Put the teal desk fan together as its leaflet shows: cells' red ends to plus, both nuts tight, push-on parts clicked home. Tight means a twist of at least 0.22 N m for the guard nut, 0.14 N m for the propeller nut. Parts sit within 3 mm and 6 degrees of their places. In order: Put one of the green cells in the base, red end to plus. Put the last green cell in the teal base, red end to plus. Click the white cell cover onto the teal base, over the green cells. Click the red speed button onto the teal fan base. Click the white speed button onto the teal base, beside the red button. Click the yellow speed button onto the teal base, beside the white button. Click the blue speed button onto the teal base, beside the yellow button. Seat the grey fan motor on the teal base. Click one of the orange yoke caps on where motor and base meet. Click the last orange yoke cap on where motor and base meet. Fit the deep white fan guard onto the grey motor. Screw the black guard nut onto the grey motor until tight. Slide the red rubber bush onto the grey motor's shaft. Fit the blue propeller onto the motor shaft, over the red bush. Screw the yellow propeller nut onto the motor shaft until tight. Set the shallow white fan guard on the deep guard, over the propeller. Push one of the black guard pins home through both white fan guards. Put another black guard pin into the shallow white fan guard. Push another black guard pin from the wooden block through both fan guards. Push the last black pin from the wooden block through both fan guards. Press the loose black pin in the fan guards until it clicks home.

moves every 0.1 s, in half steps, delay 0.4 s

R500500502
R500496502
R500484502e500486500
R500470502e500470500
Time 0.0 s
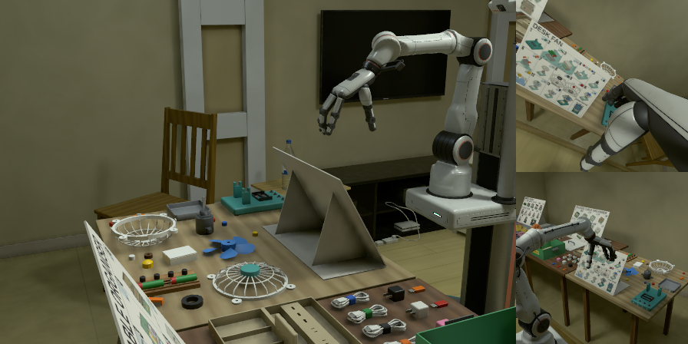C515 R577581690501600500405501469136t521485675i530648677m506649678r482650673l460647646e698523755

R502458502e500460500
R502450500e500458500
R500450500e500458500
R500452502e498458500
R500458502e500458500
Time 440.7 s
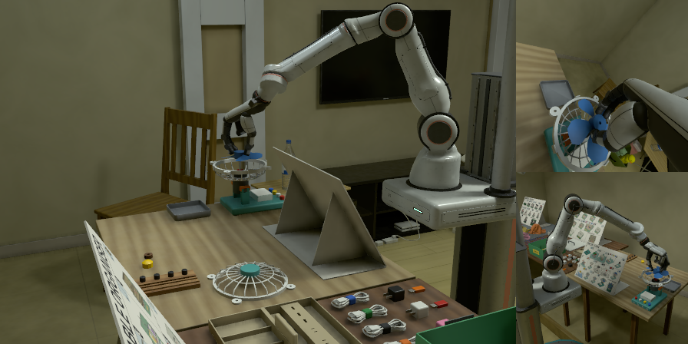C515 R484604713502599512415495553036t522537676i533594678m509596678r485561579l469559572e605496672

hold
R502502500
R504506500
R504506500498500500500
R502504500
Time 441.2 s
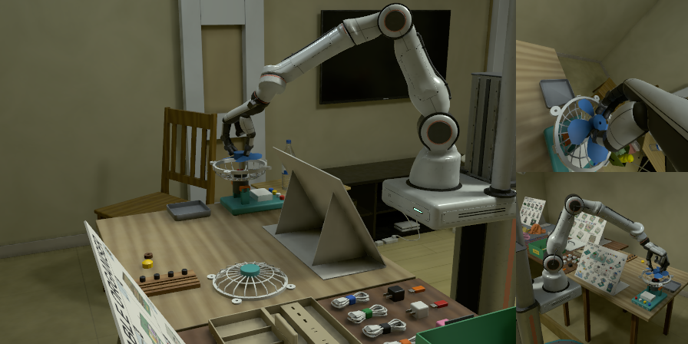C515 R484604713503599513415495553036t522537676i533594678m509596678r485561579l469559572e605496672

hold
R502502498
hold
hold
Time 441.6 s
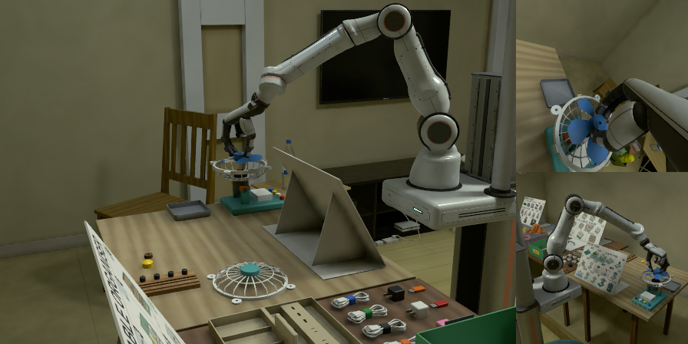C515 R484606713503599512415496553036t522538676i533594678m509596678r485561579l469559572e605496672

hold
hold
hold
hold
hold
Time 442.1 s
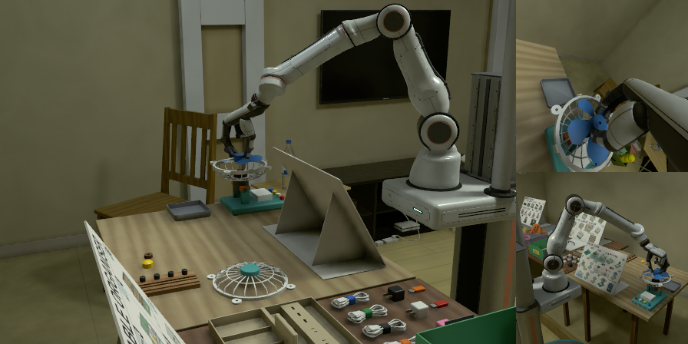C515 R484606713503599512415496553036t522538676i533594678m509596678r485561579l469559572e604497672

R504500498
R504502498
R502502498
R502502500
R502502500
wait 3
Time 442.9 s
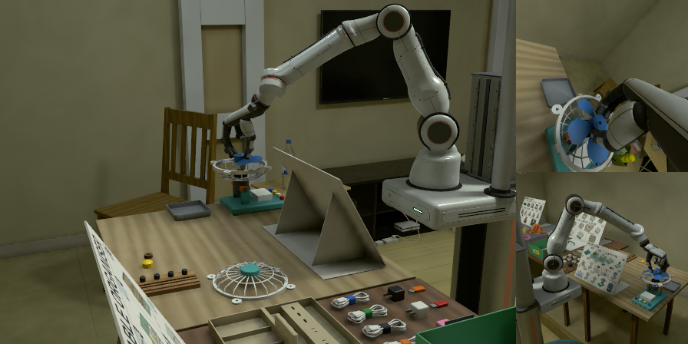C515 R484607713503599512415496553036t522538676i533594678m509596678r485561579l469559572e604497672

R502506498
R502514498
R502522498t499507499i500497500
R504524498
R504520500
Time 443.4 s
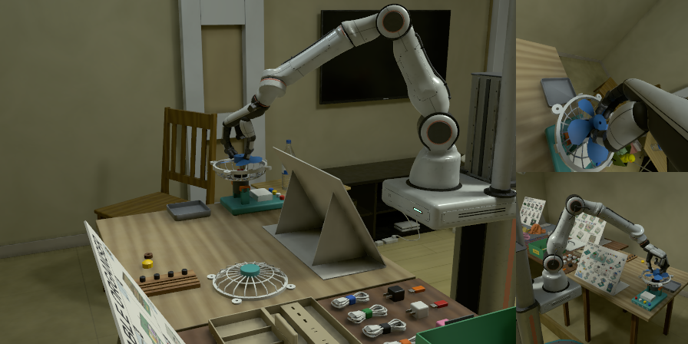C515 R484608713503599512415496553036t522538676i533594678m509596678r485561579l469559572e603497672

R502514500
R502508500i499496499
R502504498
hold
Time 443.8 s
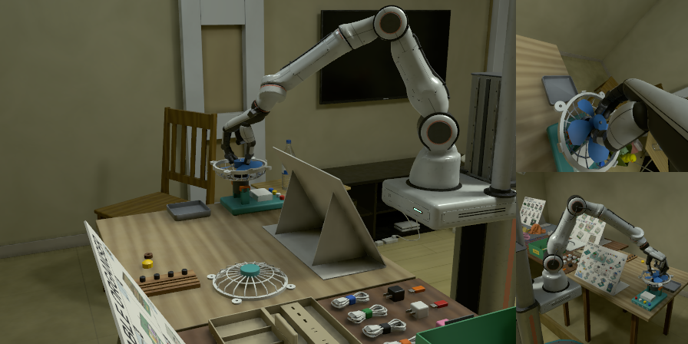C515 R484613713503599512415496553036t521538676i534594678m509596678r485561579l469559572e601498673

R504502500t501506498
Rt501507498m500496499
Rt502509498i499496499m500495499
Rt501510498i499495499
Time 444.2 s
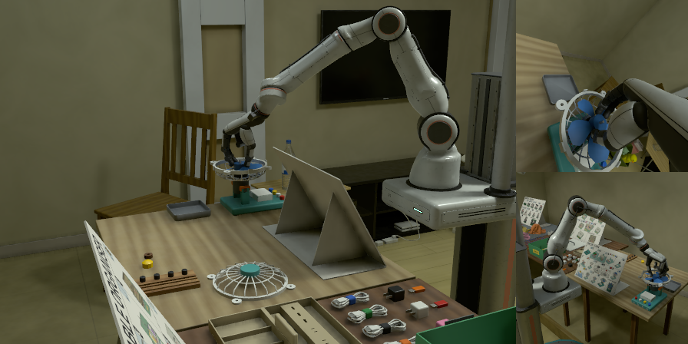C515 R484614713503599512415496553036t521538677i534594678m509596678r485561579l469559572e601498673

hold
Rt501507499i499496499m500496499
Rt500502500i500499500m500499500
Rt500499500i500501500m500501500
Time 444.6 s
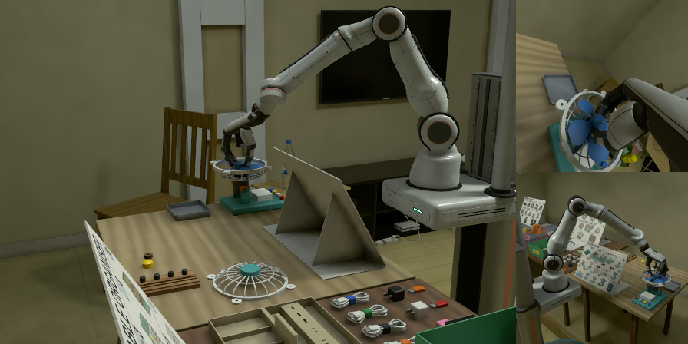C515 R484614713502599512415496553035t521538676i533594678m509596678r485561579l469559572e601498673

Rt500499500m500502500
Rt500498500i500502500m500502500
Rt500498500i500503500m500503500
Rt500494500i500508500m500507501r500499502l500499502
Rt500493500i500509500m500508501l501496504
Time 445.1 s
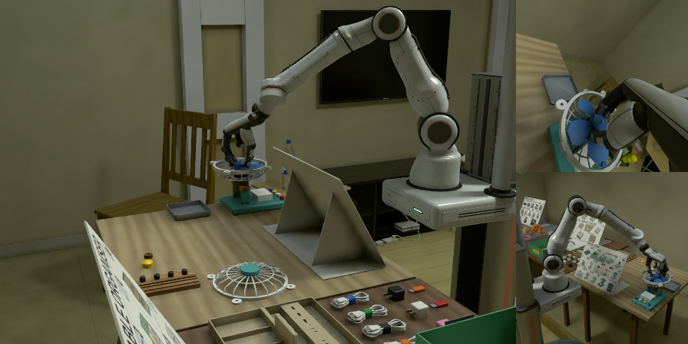C515 R484614713503599512415496553037t521537676i534595678m509596678r485561579l469559572e601498673

Rt500493500i500508500m501507501r500497508l500499506
R500500500t500494500i500506500m501506501r500498506l502497506
Rr501496506l501499507
Rm501504501r500498505l501499506
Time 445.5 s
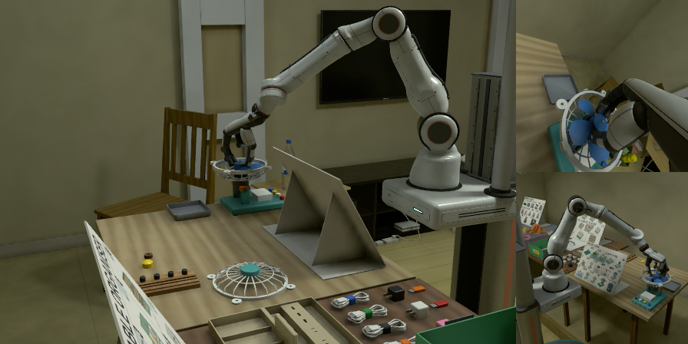C515 R484615713503599512415496553045t521533676i534599678m508600677r486560580l469559573e601498673

Rt500502500i499500500m500501500r500500506l500500505
Rt501508500i499497500m500498500r500502502l501501501
Rt501513498i499495499m500495499r500501497l501501496
Rt501512498i500495499m500495499l501501496
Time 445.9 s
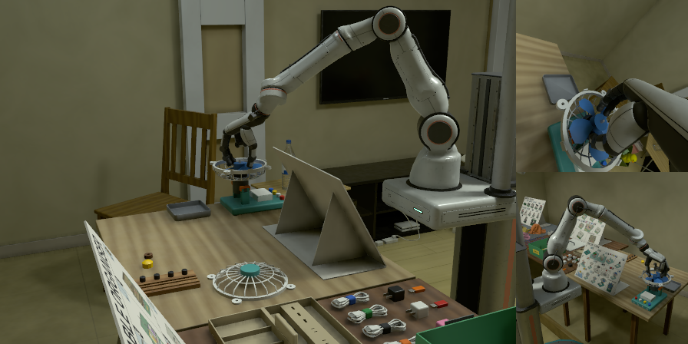C515 R484614713503599512415496553057t521527676i534605678m509605678r486557587l470555580e601498673

R502498500t500512498i500494499m500493499r500500496l501501496
R502486500t501519495i499489498m500489497r500501496l500501497
R502474498t502525493i499487498m500488497r500501496l500501497
R498468494t501517495i499493499m500491497r500501496l500501497
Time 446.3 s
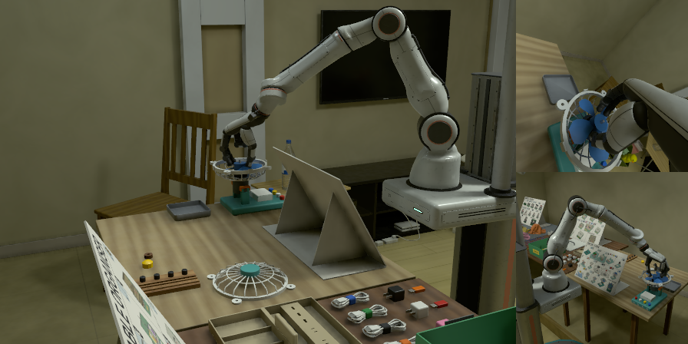C515 R484615713503599512415496553045t522536675i533602677m509602677r486557590l470556581e601498673

R495468486500498502500t500512497m500492498r499501496l500501497
R483472461500492502500t500506499i500498500m500495499r499501496l500501497
R469480434498488502500t500502500i500500501m500496500l500501497
R456490413498486500500t500494502i501504501m500501501r500502498l500501497
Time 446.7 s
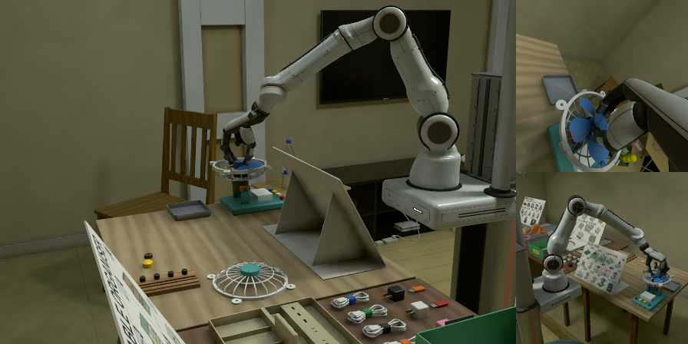C515 R484612713503599512415496553034t523542674i533596677m509599676r486558585l470557578e602498673

R451494402498482502500t499485503i501507501m500506502r500498509l501497507
R449496396498480502500r500498510l501497508
R457498409496484502500
R478498450i500501500r500500503l500500502
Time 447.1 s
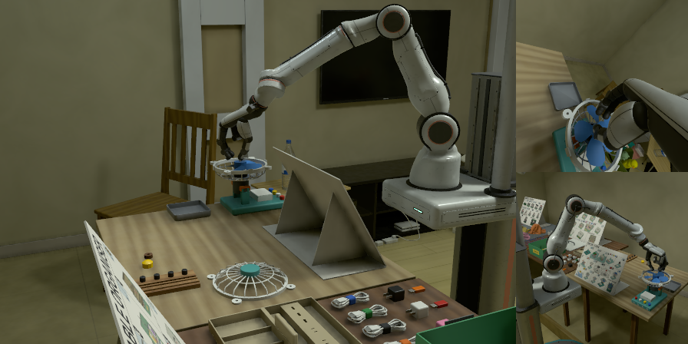C515 R480607705501599512413495549025t522548674i533593677m509594676r486559581l469559574e603497670

Rr500500503l500500502
Rr500500503l500500502
R502500498500500500500r500500503l501500502
R497504488500498500500l501500502
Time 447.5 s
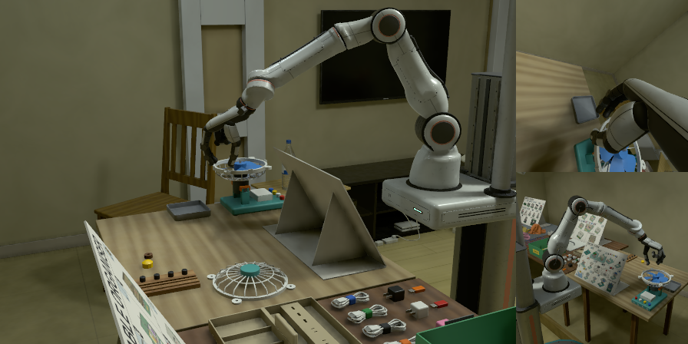C515 R469607683500599511407496537045t521533676i534600678m509600678r486557590l469556581e597500666

R490506477500496500500
R479512458500492500500l500499501
R470522438498488502500
R462530421498486502500
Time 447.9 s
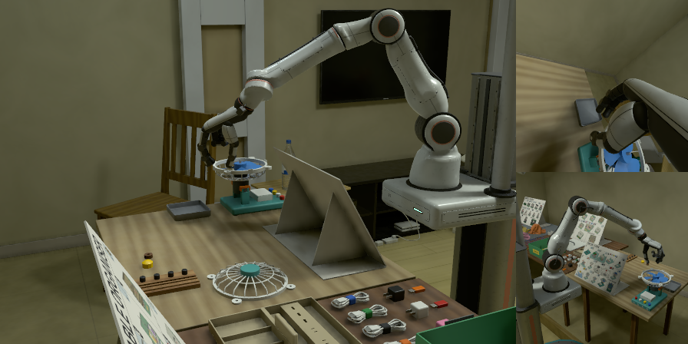C515 R469607682499599510407496536046t521533676i534600678m509600678r486557593l469556583e596500665

R456530411498484502500
R453532402496482504500
R453532404496482504500
R453534404496482504500
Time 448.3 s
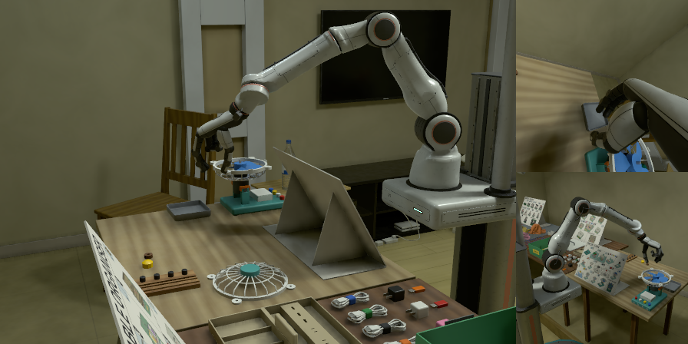C515 R463611670499600510405496530046t521533676i534600678m509600678r486557594l469555585e590504662

R451534404496482504500
R453534406494484504500
R453534408494484504500
R453538408496482506500
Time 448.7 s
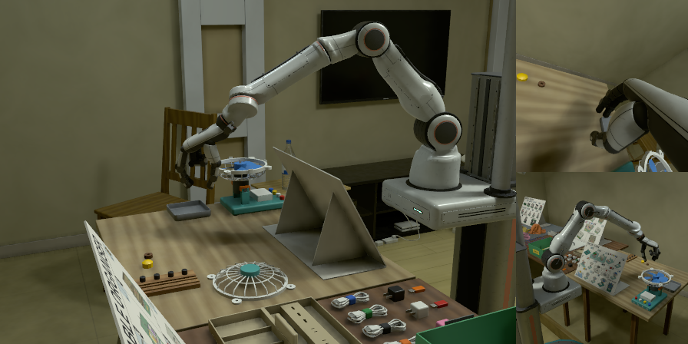C515 R453617652497600508402496519046t521533676i534600678m509600678r486557594l469555585e582510657

R453540408496482506500
R453542408494482504500
R452544410494484504500
R458542421496486504500
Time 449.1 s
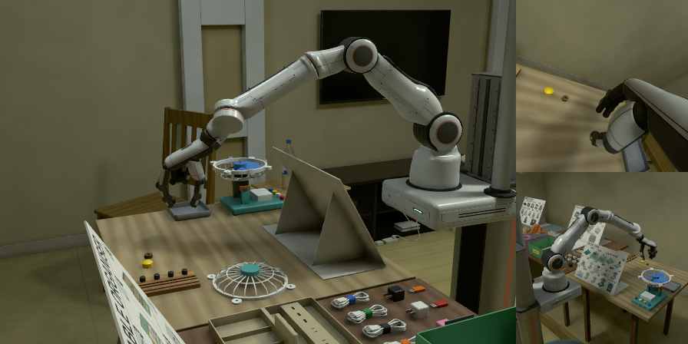C515 R443626631496600505400496506046t521533676i534600678m509600678r486557594l469555585e572521650

R467534435496488504500
R475522456496492504500
R484512475496494504500
R493504491
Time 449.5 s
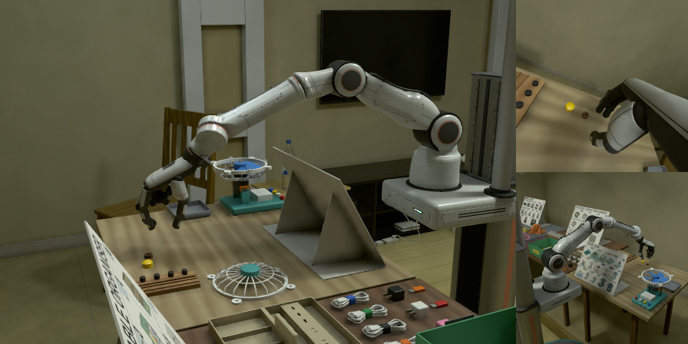C515 R432635611495600502400495493046t521533676i534600678m509600678r486557594l469555585e563539643

hold
R502498502
hold
hold
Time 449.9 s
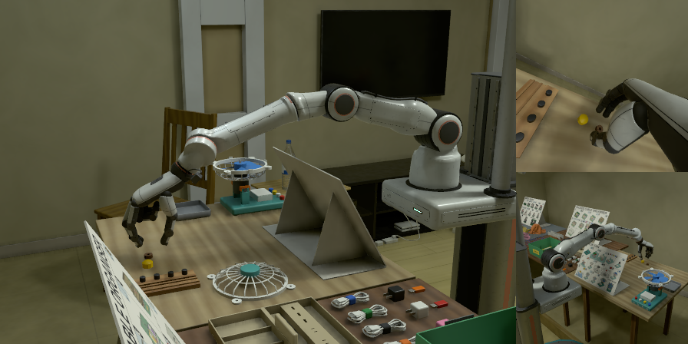C515 R426642599494600500401494486046t521533677i534600678m509600678r486557594l469555585e558553639

hold
hold
R500498504
hold
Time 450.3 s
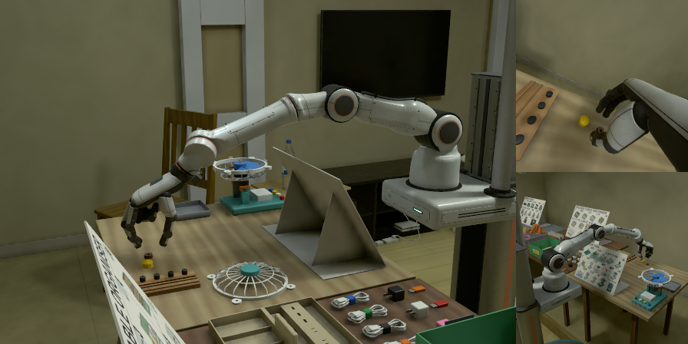C515 R426642599493600499401493486046t521533676i534600678m509600678r486557594l469555585e558553639

R502498504
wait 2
R503504492
R501514480
R500530468
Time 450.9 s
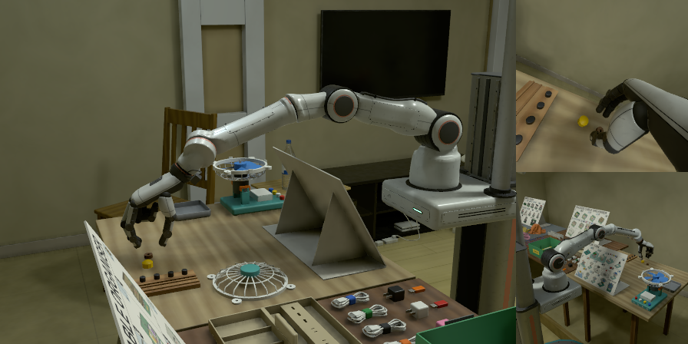C515 R426642600493600499401493486046t521533676i534600678m509600678r486557594l469555585e558553639

R499538462
R500538472
R501530490
R502520502500502502500
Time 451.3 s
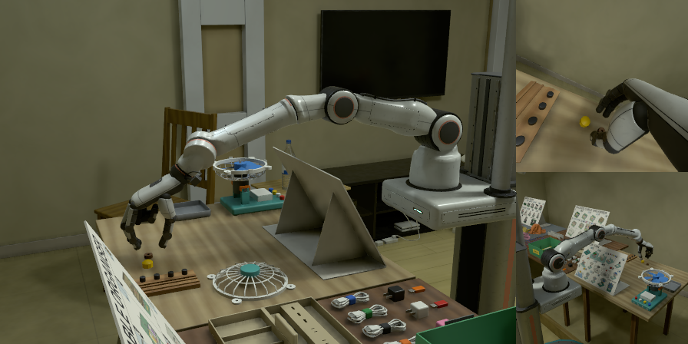C515 R426644597493600499401493486046t521533676i534600678m509600678r486557594l469555585e558558637

R502512502
R502504500
hold
hold
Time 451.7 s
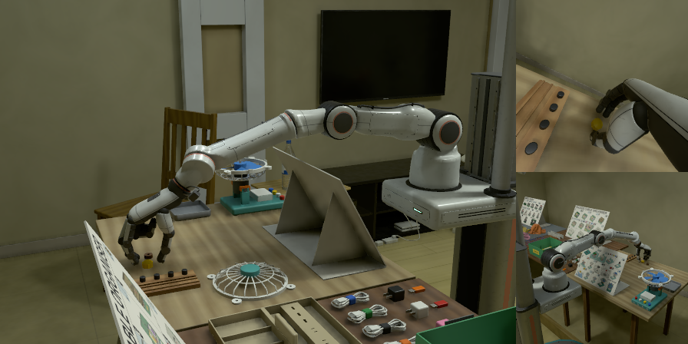C515 R425652592494600499401494486046t521533676i534600678m509600678r486557594l469555585e557565635

R502500502
R502498502
Rt501505500i500496500m500495500
hold
Ri500496500m500495500
Rt500504500i500496500m500495500
Ri500496500m500495500
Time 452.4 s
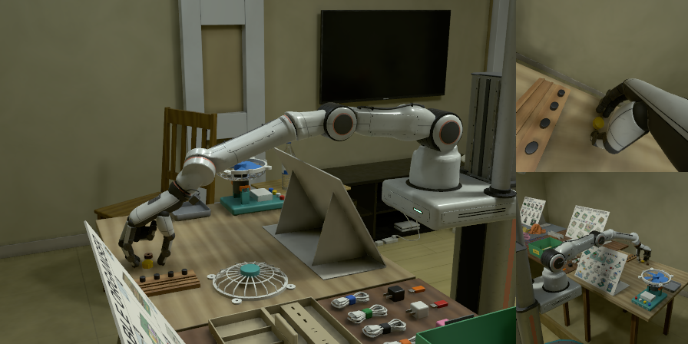C515 R425653592493600499401493487046t521533676i534600678m509600678r486557594l469555585e557565635

Rt500504500i500496500m500495500
Rt500504500i500496500m500495500
Rt500504500i500496500m500495500
Rt500504500i500496500m500495500
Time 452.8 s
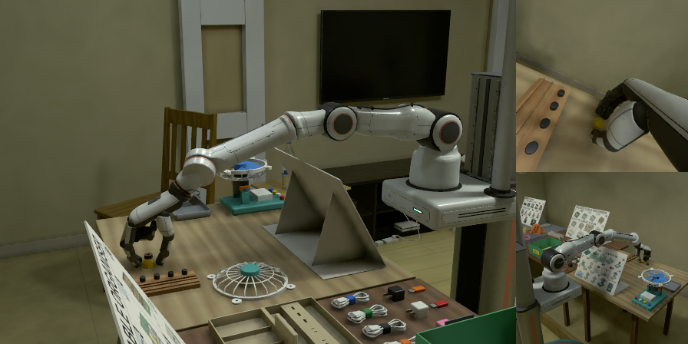C515 R425653592493600499401493487036t521537676i534595678m509594678r486557594l469555585e557565635

Rt500499500i500495500m501500500
Ri500495500m500501500
Ri500495500
Ri500498500
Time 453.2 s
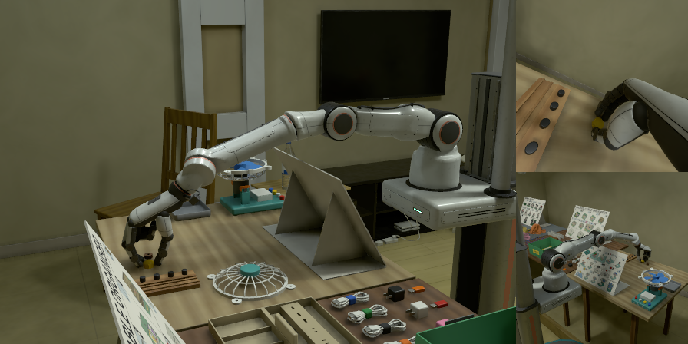C515 R425653592493600499401493487025t522542677i534589678m509587678r486557594l469555585e557565635

Rt500506499m500497499r500500499l501500499
Ri499500499r500500496l501501497
Ri499499499l501501496
Rr500500496l501501496
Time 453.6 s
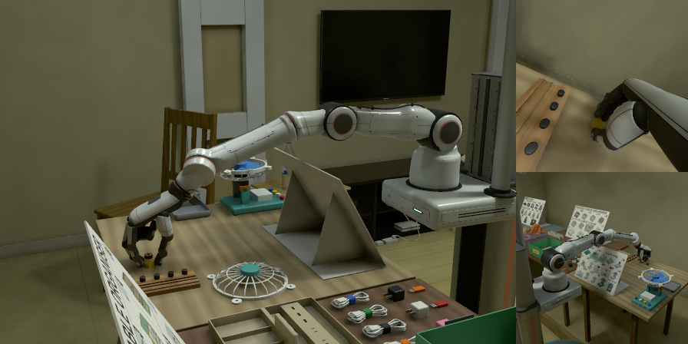C515 R425653592493600499401493487024t521540677i534584678m509588678r486557594l469555585e557565635

Rr500501497l500501497
Rt501505499i500497500m500497499r500501497l500501497
Rr500501497
Rr500501497
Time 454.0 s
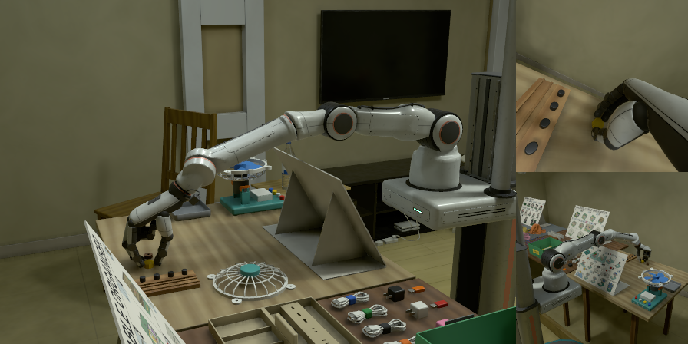C515 R425653592493600499401493487023t521542677i534585678m509587678r486557591l470556582e557565635

R504492502i499498499
R504484502
R507472513500496500500
R516462527500490500500
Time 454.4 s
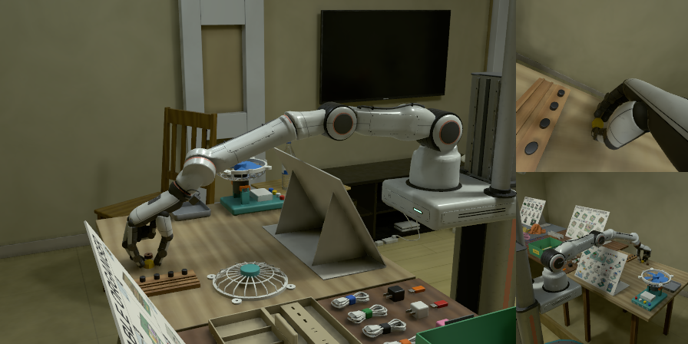C515 R425653592493600499401493487022t522542677i534585678m509586678r486558586l470557578e557565635

R523448544500486500500
R530436556500482500500t500506499i500497499r499501499l500500499
R532432562498480500500t500507499r499501498l500501498
R533430567498480498500m500497499r500501497l500501498
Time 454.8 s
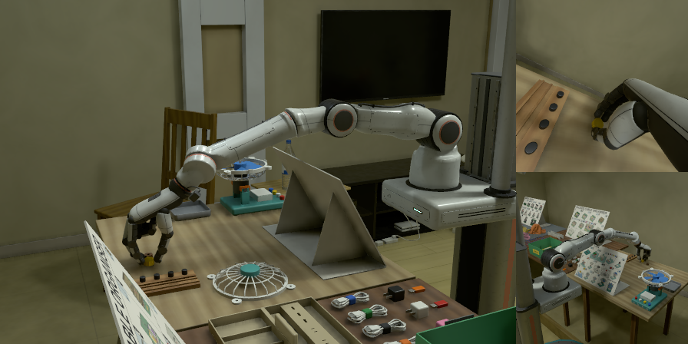C515 R426650593493600500401493485022t522542677i533585678m509586678r486558585l470557578e557561636

R533432565500480496500l501501498
R533430565500478496500r500501498
R533432567498478498500
R535436569498478498500
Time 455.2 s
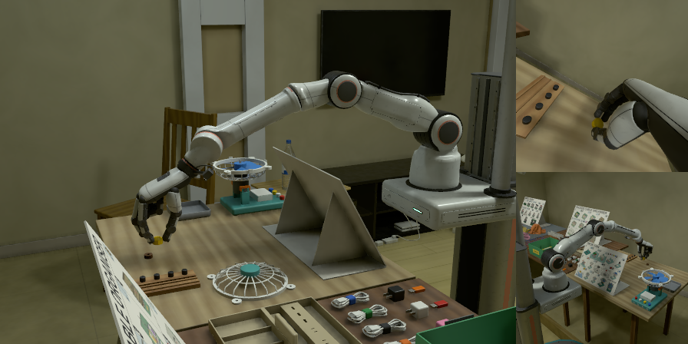C515 R431638603491600499404491473022t521542677i534585678m509586678r486559584l469558577e562541644

R537444573498476496500
R539454577500474496500
R540460583500472496500
R544466583498472496500
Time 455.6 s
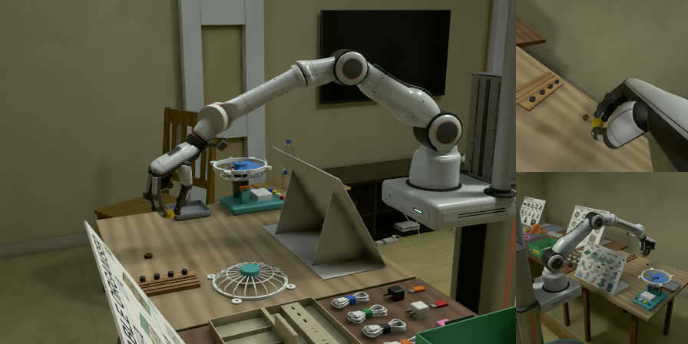C515 R439621619492600497410491457022t521543677i534585678m509586678r486560582l470559575e570524655

R544472587498472498500
R544480587498472498500
R544482585500472496500
R544488587500472496500
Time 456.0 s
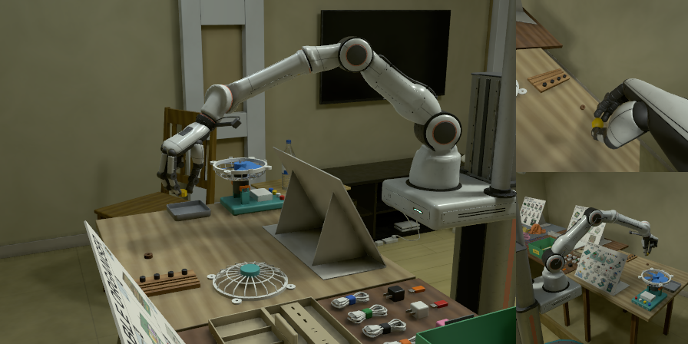C515 R447612636493600497420492440022t521543677i534585678m509586678r486560582l470559575e574518665

R544488589500470496500
R544488587500470496500
R544488587500472496500
R546490588498472496500
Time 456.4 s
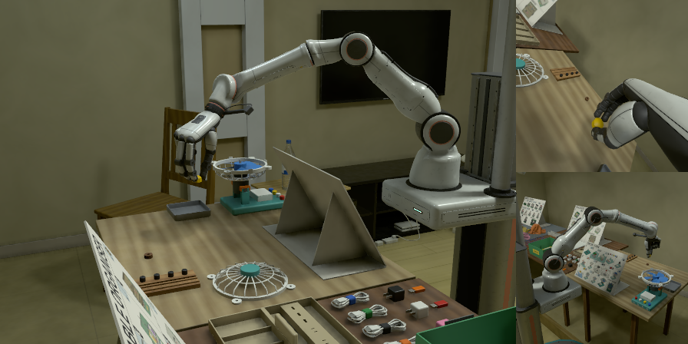C515 R456608654493600495434492425022t521543677i534585678m509586678r486560582l470559575e577516674

R544490587500472496500
R544490587500470496500
R544490587500470494500
R544490587500472494500
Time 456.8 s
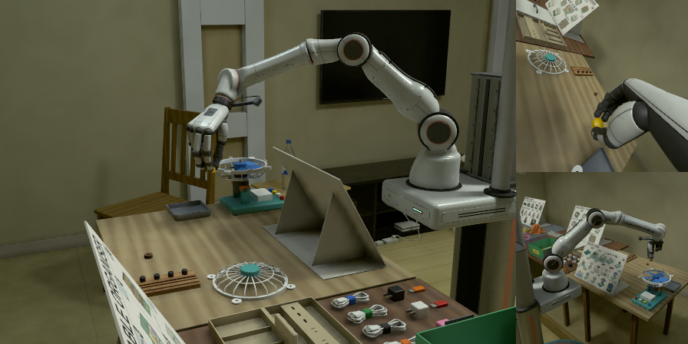C515 R464605671494600494450492414022t521543677i534585678m509586678r486560582l470559575e577517681

R544492587500472496500
R544494585500472496500
R540498579500474496500
R534504563500478496500
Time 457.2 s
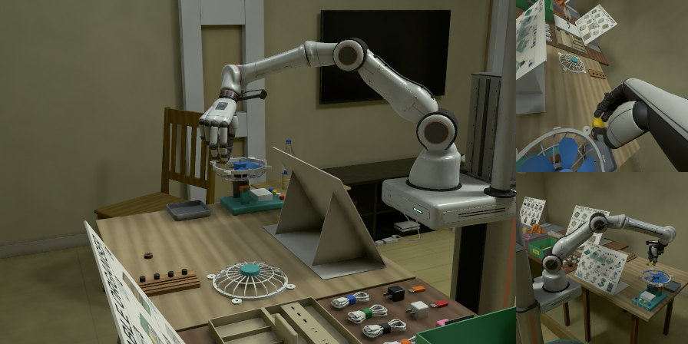C515 R473603690496600493470492405022t521543677i534585678m509586678r486560582l470559575e576522690

R523512540500486494500
R513518517502494494500
R506516502
Rt501505499
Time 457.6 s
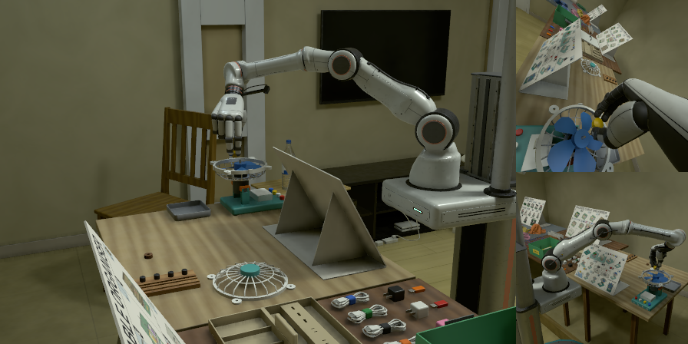C515 R481602708497600492490491401022t521543677i534585678m509586678r486560582l470559575e573530699

Ri499498500r500500501
R502498498l500499501
Rr500499502l500499502
hold
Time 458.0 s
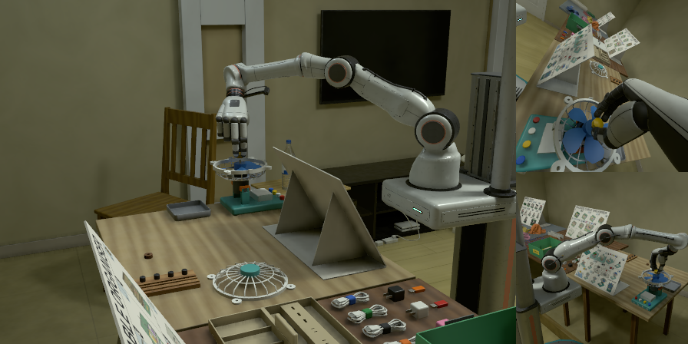C515 R484606714500600492496492400022t521543677i534585678m509586678r486560582l470559575e571536702

hold
hold
hold
hold
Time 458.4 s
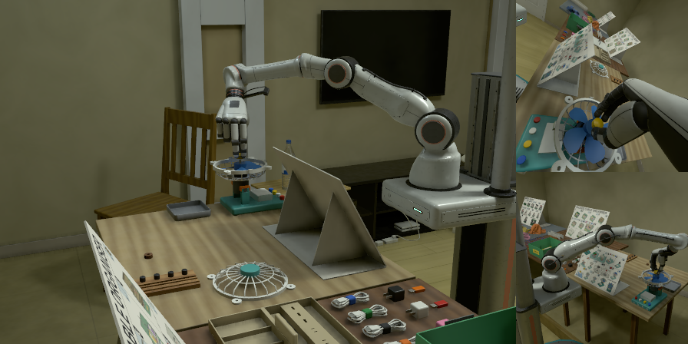C515 R484606714500600492496492400022t522542677i534585679m509586678r486559584l469558576e571536702

R504498496
hold
R504496496
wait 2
R502500500500500502500
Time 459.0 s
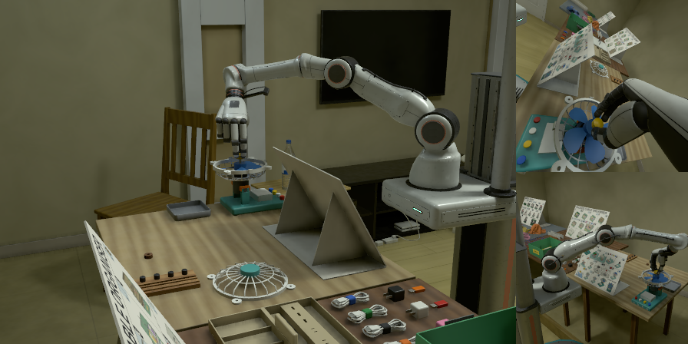C515 R484606714500600492496492400022t522542677i534585679m509586678r486559584l469558576e571536702

R500502500
hold
R502498500
hold
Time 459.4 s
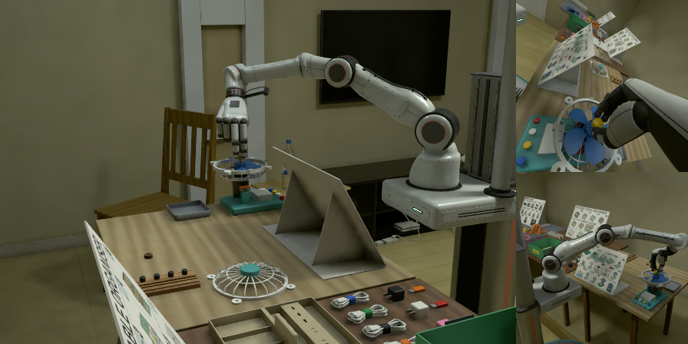C515 R484606713500600492496492400022t522542677i534585679m509586678r486559584l469558576e571536702

hold
hold
R502502498
R504504500
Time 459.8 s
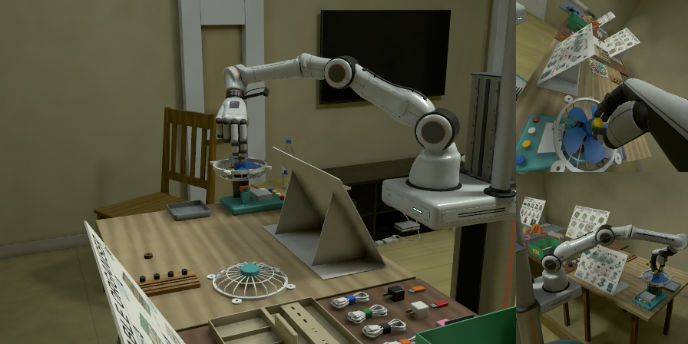C515 R484606714499600492496492400022t522542677i534585679m509586678r486559584l469558576e571536702

R504506500
R504504498
R502502498t499504499m500498499r500500501
R502500498
hold
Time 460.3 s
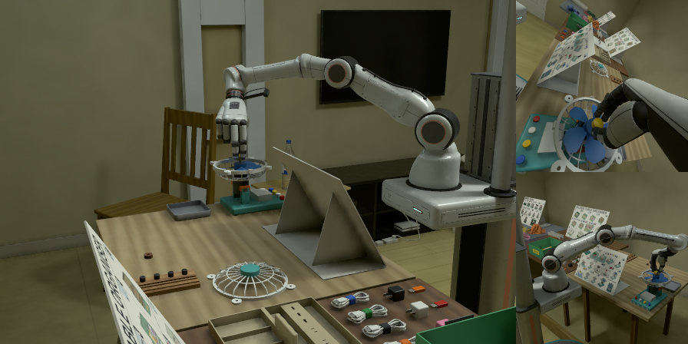C515 R484607714499600492496492400022t522542677i534585679m509586678r486559584l469558576e571536702

Rt500505499i500496499m500498500
hold
hold
R502500498
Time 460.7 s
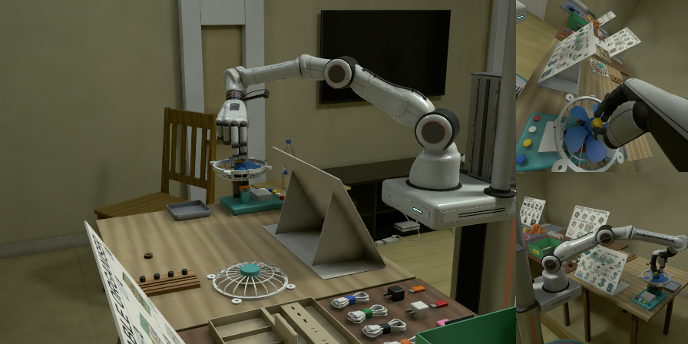C515 R484608714499600492496492400021t521543677i533585678m509585678r486559585l469558577e571536702

R502502498
R502504498
R504508498t501506498m499498499r500501499
Rt501507498l501500499
R502508500r499501498l501501498
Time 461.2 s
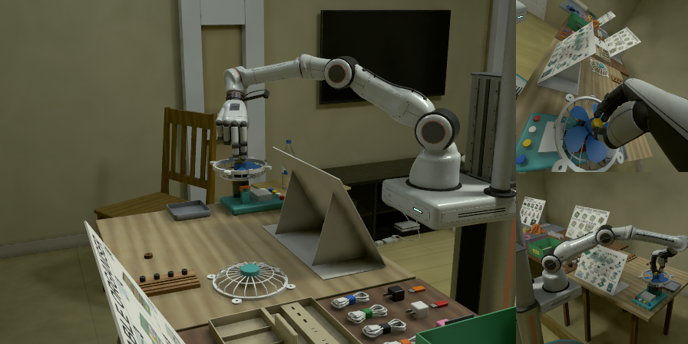C515 R484608714499600492496492400019t521543677i534583678m509585678r486559585l469558577e571536702

Rm500498500r499501498
hold
Rr500500498l500500499
hold
